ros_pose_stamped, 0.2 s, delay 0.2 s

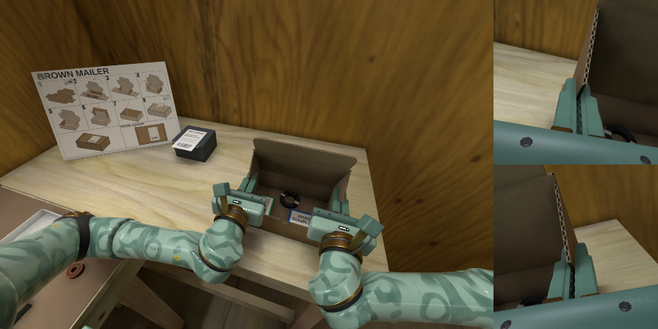R 487 -101 123, 100 -6 -4, -6 -100 0, 2. L 493 106 115, 100 -4 -5, -4 -100 1, 2. Base. Head 16 42. Camera 154 23 479, 71 20 -68, 28 -96 0
right_pose: {position: {x: 0.4869, y: -0.1013, z: 0.1226}, orientation: {x: 0.720, y: -0.024, z: 0.693, w: 0.020}}
right_gripper: {position: 0.0021}
left_pose: {position: {x: 0.4932, y: 0.1065, z: 0.1154}, orientation: {x: 0.724, y: -0.012, z: 0.689, w: 0.019}}
left_gripper: {position: 0.0021}
base: {forward: 0.0000, left: 0.0000, turn_left: 0.000}
head: {pan: 0.280, tilt: 0.741}

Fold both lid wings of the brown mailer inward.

right_pose: {position: {x: 0.4851, y: -0.1007, z: 0.1204}, orientation: {x: 0.713, y: -0.023, z: 0.701, w: 0.019}}
right_gripper: {position: 0.0000}
left_pose: {position: {x: 0.4923, y: 0.1057, z: 0.1146}, orientation: {x: 0.718, y: -0.013, z: 0.696, w: 0.020}}
left_gripper: {position: 0.0004}
base: {forward: 0.0000, left: -0.0001, turn_left: 0.000}
